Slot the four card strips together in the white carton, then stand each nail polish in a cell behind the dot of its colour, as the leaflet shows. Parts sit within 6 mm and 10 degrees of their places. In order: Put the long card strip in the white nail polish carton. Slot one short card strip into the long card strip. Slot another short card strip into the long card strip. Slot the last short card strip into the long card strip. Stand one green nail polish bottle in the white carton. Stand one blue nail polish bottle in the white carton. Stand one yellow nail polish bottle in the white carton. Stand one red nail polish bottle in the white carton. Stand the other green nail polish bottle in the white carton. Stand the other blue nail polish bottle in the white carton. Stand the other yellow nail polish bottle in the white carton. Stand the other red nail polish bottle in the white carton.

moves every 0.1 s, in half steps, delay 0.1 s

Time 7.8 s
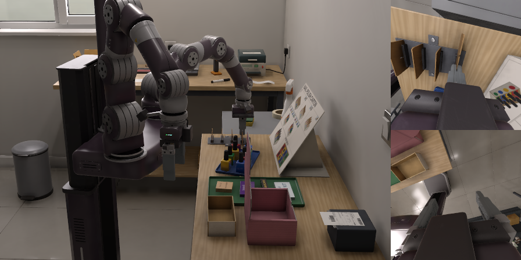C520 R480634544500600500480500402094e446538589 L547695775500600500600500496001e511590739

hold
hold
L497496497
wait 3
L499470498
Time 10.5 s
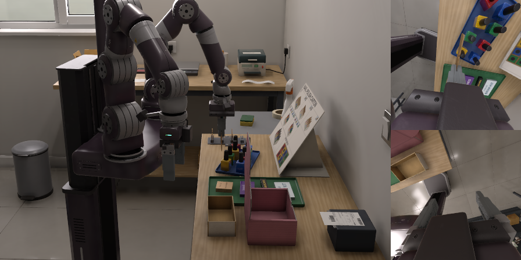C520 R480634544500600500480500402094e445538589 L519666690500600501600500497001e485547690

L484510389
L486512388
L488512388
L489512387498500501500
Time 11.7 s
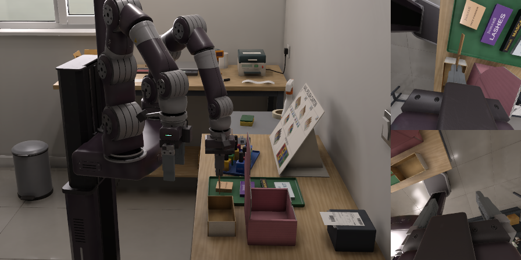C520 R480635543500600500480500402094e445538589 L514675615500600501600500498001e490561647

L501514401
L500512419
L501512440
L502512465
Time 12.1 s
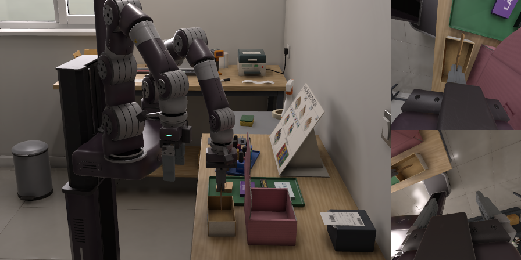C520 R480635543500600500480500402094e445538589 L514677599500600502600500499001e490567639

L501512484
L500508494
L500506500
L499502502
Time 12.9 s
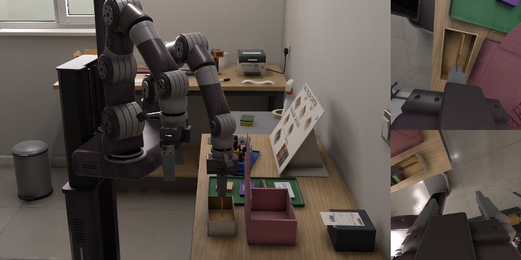C520 R480635543500600500480500402094e445538589 L514680595500600500600500499001e491571636

hold
L499498504
hold
hold
L499500504
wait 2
L498508501
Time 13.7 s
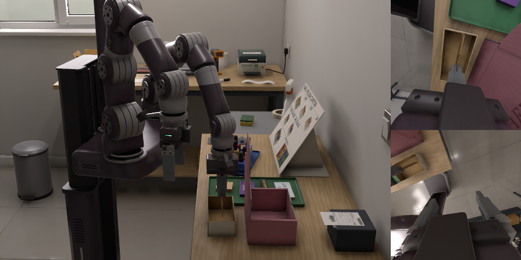C520 R480635543500600500480500402094e445538589 L514680596500600500600500499001e491570636

L496520501
L496532501
L498538501
L498544501
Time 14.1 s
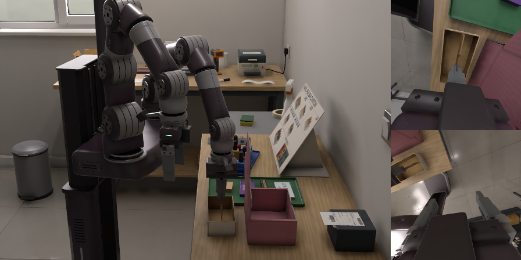C520 R480635543500600500480500402094e445538589 L514684595500600500600500499001e491573634

L499544502499500498500
L499538502
L498528501
L498514501
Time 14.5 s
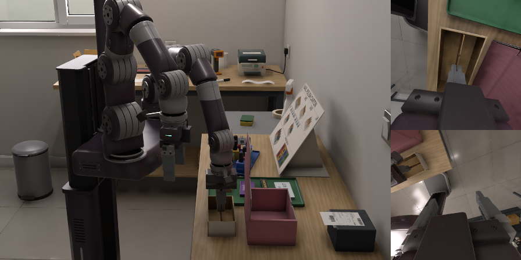C520 R480635543500600500480500402094e445538589 L514693595501600500600499499001e493579631

L499504502
hold
hold
L499500502500500500519
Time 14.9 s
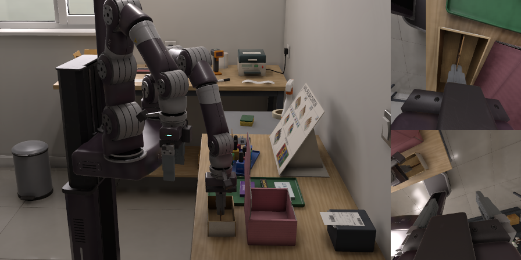C520 R480635544500600500480500402094e445538589 L514695595501600499600499499001e493581630

hold
hold
hold
L498484506
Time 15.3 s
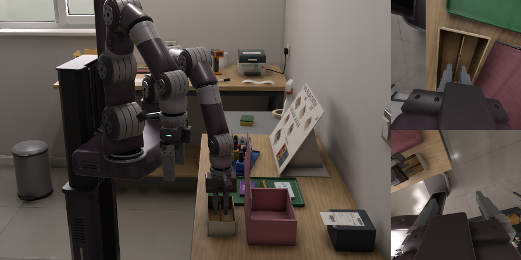C520 R480635543500600500480500402094e445538589 L514696595501600499600499499020e493581630

L499460510
L498452535
L497464576
L496478607
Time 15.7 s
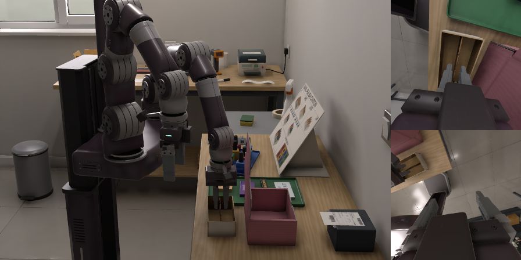C520 R480635543500600500480500402094e445538589 L514689598501600499600499499020e492575634

L495484617500502500500
L496486617
L496486617
L496486617
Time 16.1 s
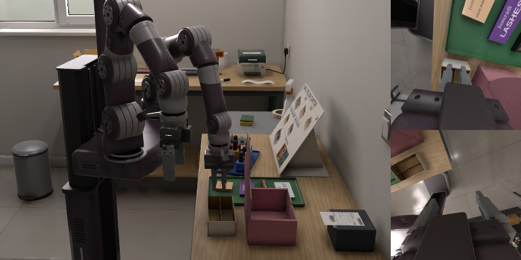C520 R480635544500600500480500402094e446538589 L514686621501600498600499498020e493566646

L496486617
L497486618
L498484616
L496482615503502503500
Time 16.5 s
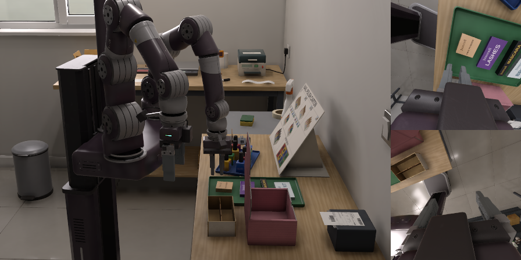C520 R480635543500600500480500402094e446538589 L513683645501600498600498498020e494559660

L496482615
L498482616502500501500
L500480615
L502478615
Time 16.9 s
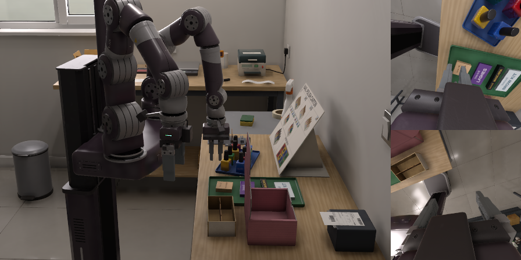C520 R480635544500600500480500402094e446538589 L513679669500600498600499498020e494555676

L505478614
L509478613
L513478614504502501500
L521480614
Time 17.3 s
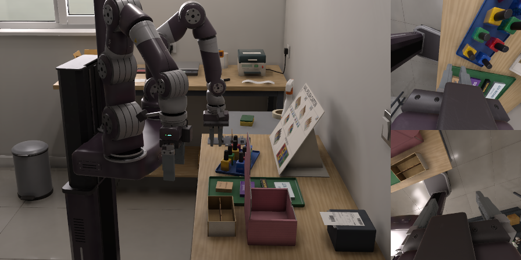C520 R480634544500600500480500402094e446538589 L514674693501600498600499498020e491551691

L528486612
L533496611
L535506612
L535512612
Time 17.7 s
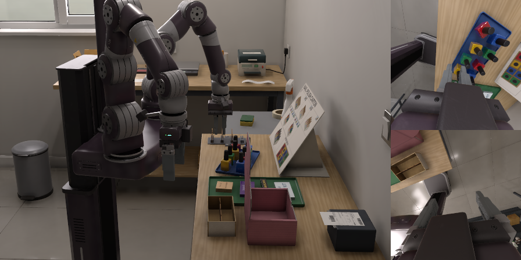C520 R480634544500600500480500402094e446538589 L520672716501600499600499497020e491552703

L535518612
L533522611502502501500
L530524613
L526524612
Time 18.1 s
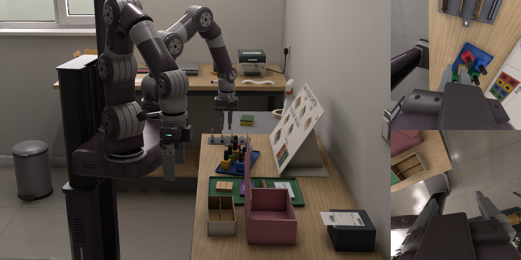C520 R480634544500600500480500402094e446538589 L528676742500600499600500496020e498562720

L524526611
L523528609
L522528606
L519526595
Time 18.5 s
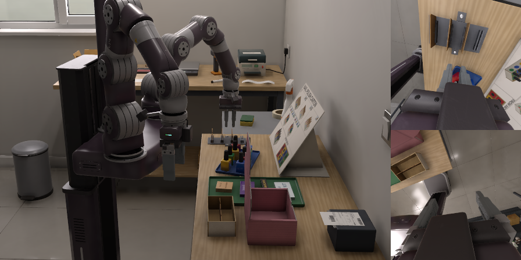C520 R480634544500600500480500402094e446538589 L532681762499600499600501496020e501570731

L513522577
L508518552
L504514530
L502512515
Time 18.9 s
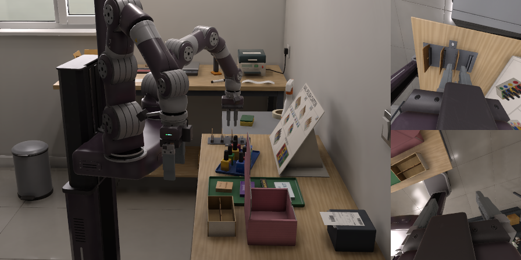C520 R480634544500600500480500402094e446538589 L535686779499600499600501496020e503581740

L499508504
L500504500
hold
hold
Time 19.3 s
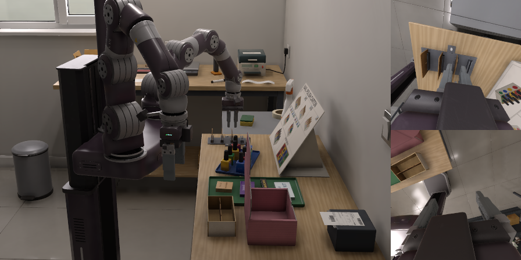C520 R480634544500600500480500402094e446538589 L535688781500600500600500496020e503583742

hold
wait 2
L497496495
hold
hold
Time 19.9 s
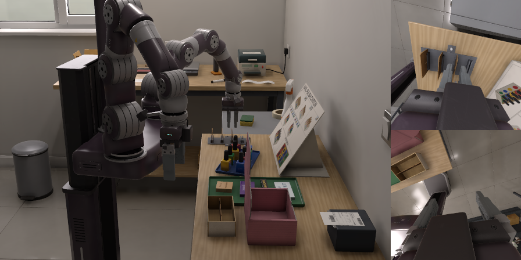C520 R480634544500600500480500402094e446538589 L535688780500600500600500496020e503583741

hold
L499518496
L499536496
L499534496
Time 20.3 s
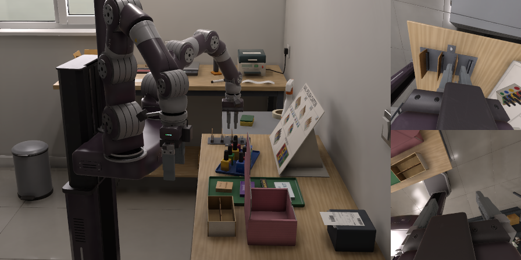C520 R480634544500600500480500402094e446538589 L535691780500600500600500496020e504584741

L499520498
L499508498
hold
hold
